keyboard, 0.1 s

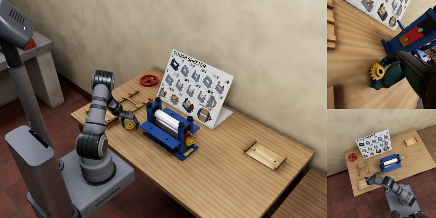R -216 1199 1319, 1 100 0, 99 -1 -13, 54, tips 12 6 105, 17 73 105, 3 73 105. Base. Camera 2015, -2 64 77, 100 3 0

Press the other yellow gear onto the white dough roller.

> x7 thumb 0 1 0 index 0 -2 0 middle 0 -2 0
